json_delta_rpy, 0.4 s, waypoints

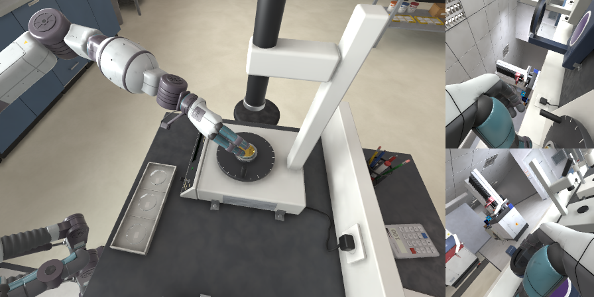R 420 -542 417, 91 -25 -34, -27 -96 -2, 119, tips 21 -14 152, 30 130 154, 6 130 155. L 821 -323 202, 56 -56 -61, 21 81 -55, 49, tips 22 -23 153, 34 -92 155, 9 -92 154. Camera 553 -608 701, 36 48 -80, 81 -59 1

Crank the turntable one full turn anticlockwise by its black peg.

{"right": {"position": {"x": 0.4, "y": 0.1, "z": -0.2}, "rotation": {"roll": 0.0, "pitch": 0.0, "yaw": -0.1}}, "left": {"position": {"x": -8.7, "y": -10.4, "z": -0.4}, "rotation": {"roll": -1.6, "pitch": 9.6, "yaw": 15.0}, "grip": 0.40, "thumb": {"thumb_x": 0.0, "thumb_y": -1.0, "thumb_z": 0.0}, "index": {"index_x": 0.0, "index_y": 1.0, "index_z": 0.0}, "middle": {"middle_x": 0.0, "middle_y": -1.0, "middle_z": 0.0}}}
